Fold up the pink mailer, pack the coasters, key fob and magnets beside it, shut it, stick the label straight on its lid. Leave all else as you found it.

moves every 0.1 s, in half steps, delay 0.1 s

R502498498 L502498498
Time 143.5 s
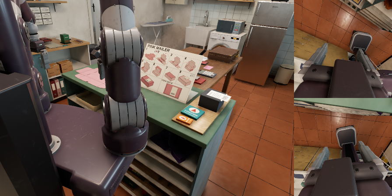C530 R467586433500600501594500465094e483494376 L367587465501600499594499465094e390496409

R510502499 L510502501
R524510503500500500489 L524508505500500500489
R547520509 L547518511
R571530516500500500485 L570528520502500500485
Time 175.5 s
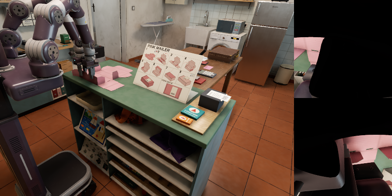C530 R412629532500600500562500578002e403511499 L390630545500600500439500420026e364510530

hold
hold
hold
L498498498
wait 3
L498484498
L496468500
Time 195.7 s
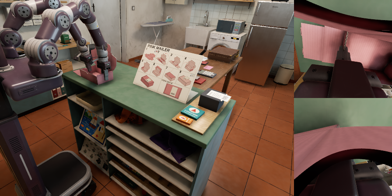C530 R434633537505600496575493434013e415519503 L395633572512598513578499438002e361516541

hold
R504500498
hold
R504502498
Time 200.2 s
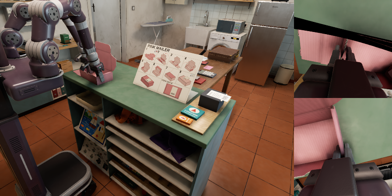C530 R428632531522596516574494433014e406515493 L395636572510599512578500438024e362518542

L498476498
R500504500 L502458498
R500506498 L505444494498500500500
R500506498 L518440482490500497500
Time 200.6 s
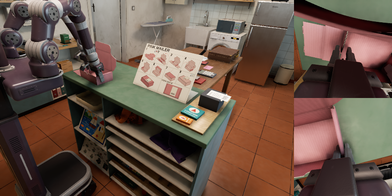C530 R428633532522596515573494432014e405515493 L395629571510599512578500438024e360515540

L534444468481502492485
L556454452471504487500
L573464440466506480488
L582478435463506474500
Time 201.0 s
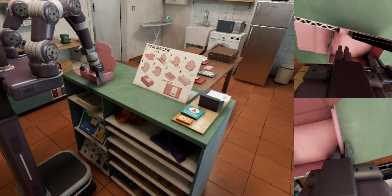C530 R428633532522596515573494432014e406516494 L404618564517598497577485438000e358509537

L584486435461504467500
L581496441462502461500
L579500445465500458500
L572504452470498460500
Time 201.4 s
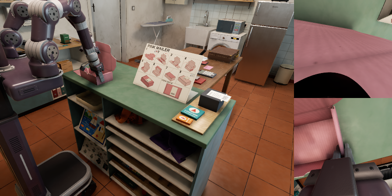C530 R428633532522596515574494432014e405516494 L421616550539588471568452444000e361513538

L563508457476498467500
L551516461482498478500
L538520470491498487500
L524522481
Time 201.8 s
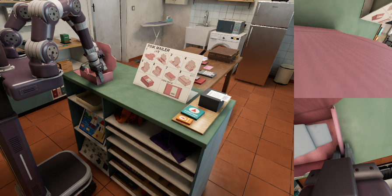C530 R428633532522596515574494432014e405516494 L433618543554574460558433453000e365522539

L511522489498500496500
L505520494
L500518498
L500522498
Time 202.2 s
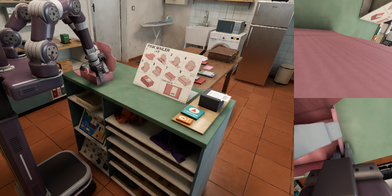C530 R428633532522596515573494432014e406516494 L436622540557571459555430455000e368526539

L500522498
L500522498
R500504498
hold
hold
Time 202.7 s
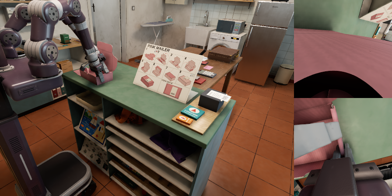C530 R428633532522596515573494432014e406516494 L436622540557570458554429455000e368527540

hold
L500522498
L500524498
hold
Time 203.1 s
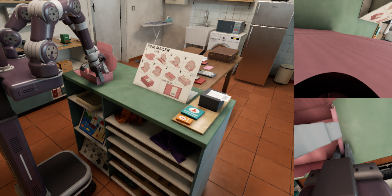C530 R428633532522596515573494432014e406516494 L436622540557570458554429456000e368527540

hold
hold
hold
hold
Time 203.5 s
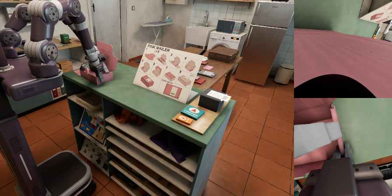C530 R428633532522596515573494432014e406516494 L436622540558570458554429456000e368528540

hold
hold
hold
hold
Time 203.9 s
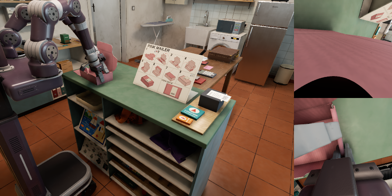C530 R428633532522596515573494432014e406516494 L436622540557570458554429456000e368528540

hold
hold
hold
L500524496
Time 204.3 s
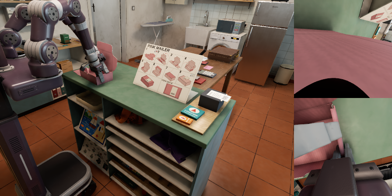C530 R428633532522596515573494432014e406516494 L436623540557570458554429456000e368528540

L500526496
L500528496
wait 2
L498520498
L494510501
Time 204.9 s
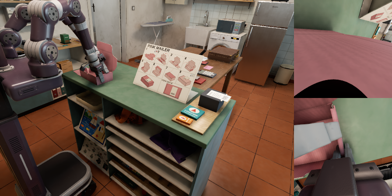C530 R428633532522596515573494432014e406516494 L436623540558570458554428456000e368528540

L481494508507500507500
L464476518511500513500
L444464536520500522500
L422468550526500533500
